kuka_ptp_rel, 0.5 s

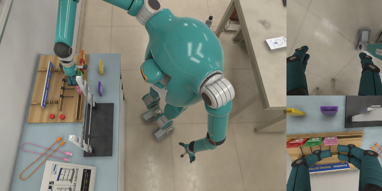R joints 118 68 -120 106 109 -54 -11, 467 -240 949, 7 6 -100, 49 87 9, 14, tips 0 -16 129, 12 15 130, -12 15 131. L joints 4 30 -69 41 -154 12 -41, 31 365 352, 1 0 -100, 2 -100 0, 126, tips 0 75 145, 12 -74 147, -12 -74 147. Torso joints 480. Base. Camera 452 364 1916, -23 -33 -92, -85 53 3

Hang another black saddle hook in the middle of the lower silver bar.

R: PTP_REL {A1 -12.26, A2 -11.40, A3 1.99, A4 -20.20, A5 3.33, A6 4.28, A7 -9.59}
R: GRIP(14.3)
L: PTP_REL {A1 -0.12, A2 0.21, A3 0.55, A4 0.56, A5 -0.57, A6 0.27, A7 0.12}
SET_torso({t1 -0.8})
